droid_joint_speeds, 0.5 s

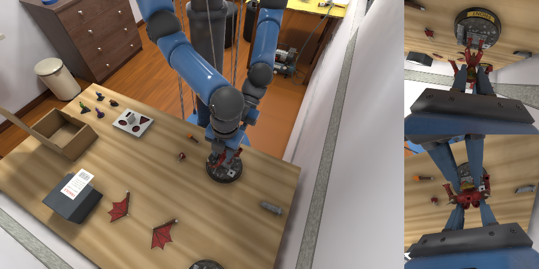R joints -30 22 71 0 -92 61, 503 25 142, 0 0 -100, 52 86 0, 37. L joints -16 -17 99 23 -35 -29, 453 56 134, 65 -42 -64, 54 84 -1, 24. Torso joints 830. Base. Camera 801 -22 687, -56 -2 -83, 2 100 -4

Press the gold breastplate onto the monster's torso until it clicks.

[0.00, 0.00, 0.00, 0.00, 0.00, 0.00, 1.00, -0.01, 0.02, -0.02, -0.01, 0.00, 0.01, 1.00, 0.000, 0.000, 0.000, 0.000]
